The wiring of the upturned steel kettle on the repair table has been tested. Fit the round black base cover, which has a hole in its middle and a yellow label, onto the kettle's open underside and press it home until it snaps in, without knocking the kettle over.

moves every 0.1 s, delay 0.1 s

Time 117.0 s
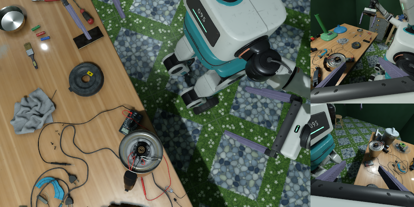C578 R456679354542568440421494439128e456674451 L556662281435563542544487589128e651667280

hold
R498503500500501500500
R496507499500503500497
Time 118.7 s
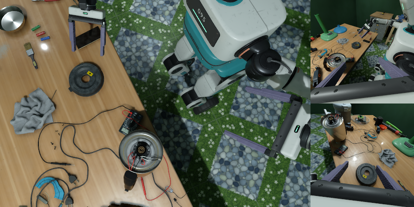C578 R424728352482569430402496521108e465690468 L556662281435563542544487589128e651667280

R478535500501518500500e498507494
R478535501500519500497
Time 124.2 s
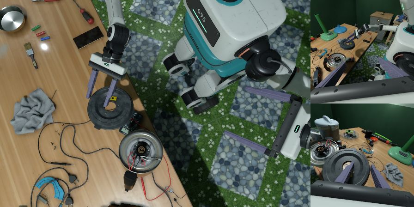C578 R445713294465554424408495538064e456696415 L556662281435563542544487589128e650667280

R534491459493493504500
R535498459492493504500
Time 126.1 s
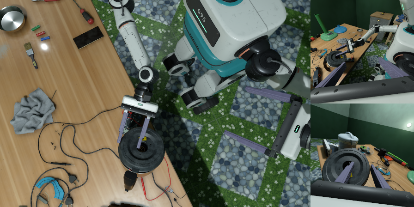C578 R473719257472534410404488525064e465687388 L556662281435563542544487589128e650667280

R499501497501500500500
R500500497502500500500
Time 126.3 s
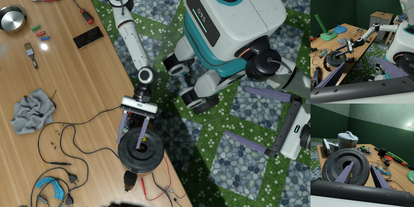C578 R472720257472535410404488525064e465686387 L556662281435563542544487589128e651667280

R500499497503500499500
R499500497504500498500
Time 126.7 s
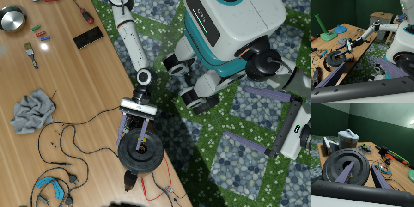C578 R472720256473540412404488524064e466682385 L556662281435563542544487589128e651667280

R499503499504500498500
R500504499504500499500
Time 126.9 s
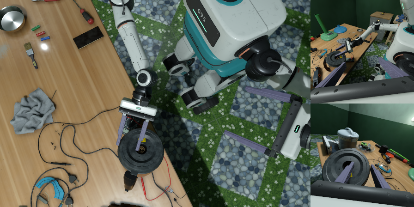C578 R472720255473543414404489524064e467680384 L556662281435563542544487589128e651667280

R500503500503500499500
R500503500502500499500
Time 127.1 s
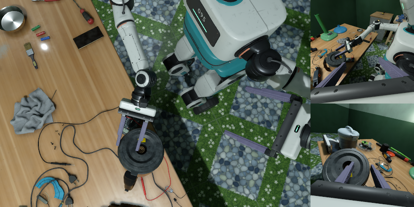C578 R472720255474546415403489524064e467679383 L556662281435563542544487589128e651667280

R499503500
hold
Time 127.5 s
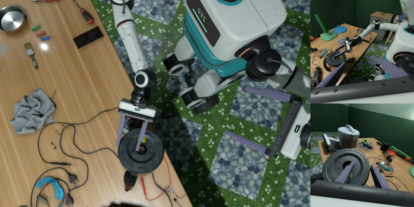C578 R472720255475547415403490523064e467678383 L556662281435563542544487589128e651667280

R500497504496500503500
R501496504493500503500
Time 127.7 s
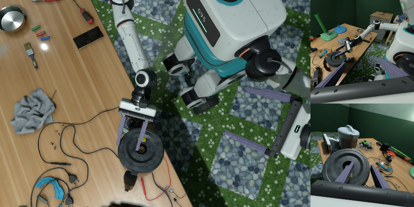C578 R472720256473544414404488524064e466680385 L556662281435563542544487589128e651667280

R502497504491500503500
R501500502493500502500e497511507
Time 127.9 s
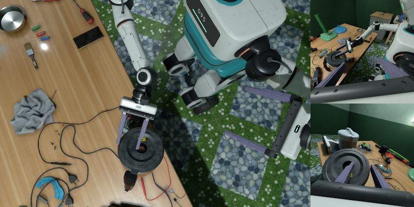C578 R472720257473538412404488525064e465684387 L556662281435563542544487589128e651667280

hold
R500500498
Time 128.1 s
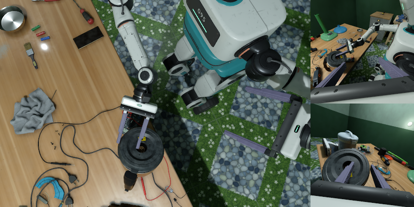C578 R472720257472535411404488525064e465685387 L556662281435563542544487589128e650667280

R500499497501500500500
R500500498502500499500
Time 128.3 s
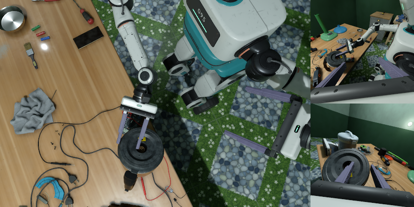C578 R472720256473536411404488525064e465684386 L556662281435563542544487589128e650667280

R499500498503500498500
R499501498504500498500
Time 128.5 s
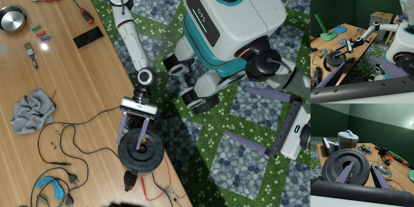C578 R472720256473538412404488524064e466682386 L556662281435563542544487589128e650667280

R499502499505500498500
R500503499505500498500
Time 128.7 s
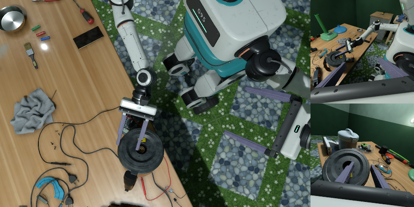C578 R472720256474542413404489524064e466680385 L556662281435563542544487589128e650667280

R500504499504500499500
R500504499503500499500
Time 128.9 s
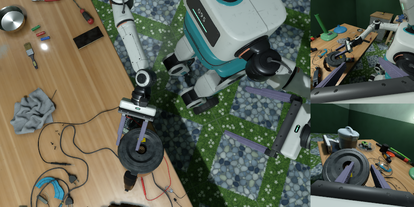C578 R472721255474545415403489524064e467678384 L556662281435563542544487589128e651667280

hold
R500499500501500500500
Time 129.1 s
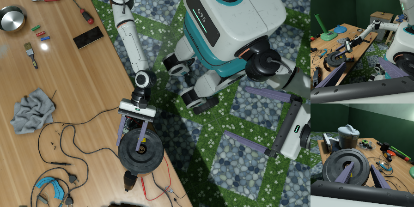C578 R472721255474547415403489523064e467678383 L556662281435563542544487589128e650667280

hold
R500500500
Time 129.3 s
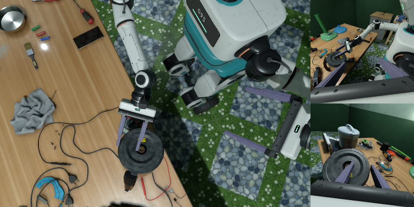C578 R472721255474547416403489523064e467677383 L556662281435563542544487589128e650667280

hold
R500500500500500499514
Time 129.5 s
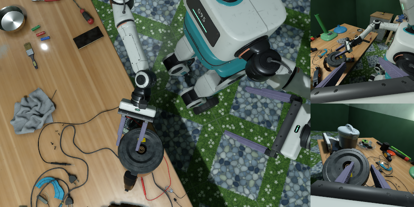C578 R472721255474547416403489523064e467677383 L556662281435563542544487589128e650667280

R500500500500500500507
hold
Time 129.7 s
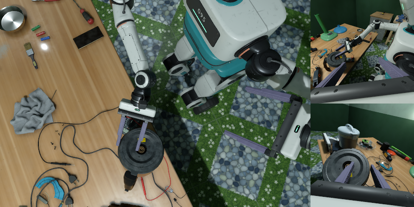C578 R472721255474547416403489523064e467677383 L556662281435563542544487589128e651667280

hold
hold
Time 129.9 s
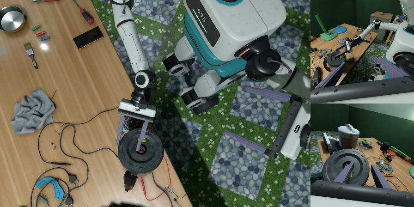C578 R472721255474547416403489523071e467677383 L556662281435563542544487589128e651667280

hold
R500499500
R500495502
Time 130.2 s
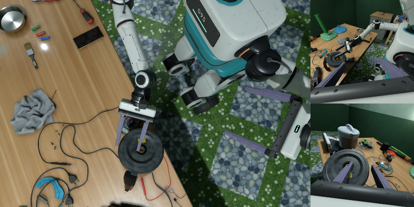C578 R472721255474547416403489523071e467677383 L556662281435563542544487589128e651667280

R501490503e499491501
R504490502501500499500e500487501
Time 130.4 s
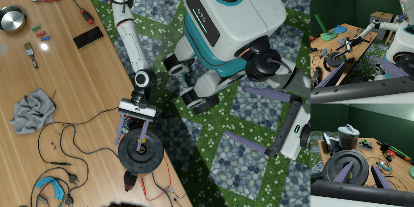C578 R472719256474547416403489523071e467675384 L556662281435563542544487589128e651667280

R508492501502500498500
R516495498503499497500
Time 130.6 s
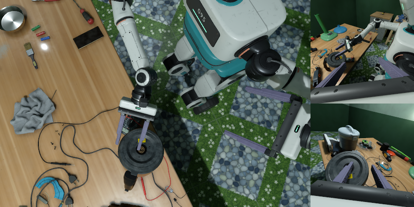C578 R474717256475549416403490523071e467673383 L556662281435563542544487589128e650667280

R522498495505499496500
R524503493506499495500
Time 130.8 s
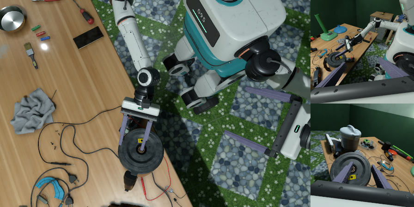C578 R479717255477552418403492522071e469671381 L556662281435563542544487589128e650667280

R521507493505499496500
R513510494503499497500
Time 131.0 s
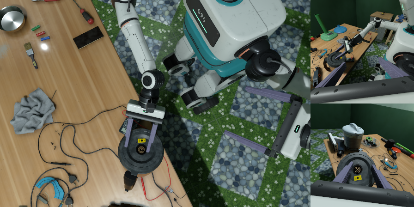C578 R483718254480556420402495521071e472670378 L556662281435563542544487589128e650667280

R506511495
R501510497501500500500
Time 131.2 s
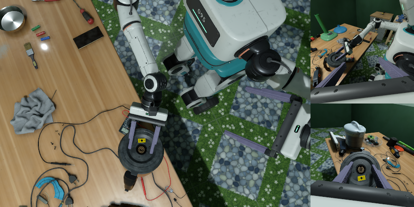C578 R485721252481557420402496520071e473672376 L556662281435563542544487589128e650667280

R500509498
R499508499
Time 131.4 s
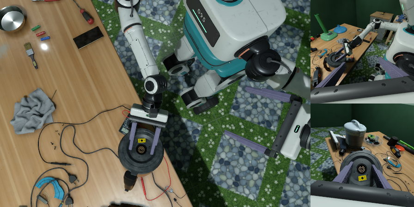C578 R485723252481558421402495521071e473673376 L556662281435563542544487589128e650667280

R499507499
R499507499
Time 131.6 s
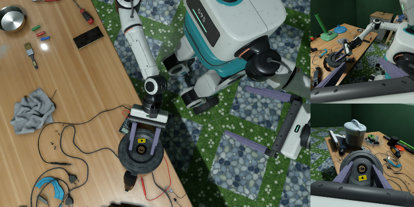C578 R485723252480557420402495521071e473673376 L556662281435563542544487589128e650667280

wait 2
R499503500
R500497500501500499503
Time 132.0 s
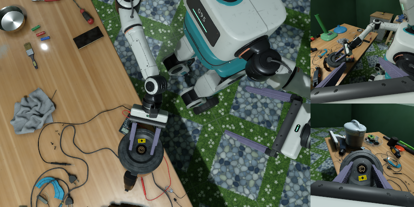C578 R485723252480557420402495521071e473673376 L556662281435563542544487589128e650667280

R500486502e500487500
R500475507501500500540
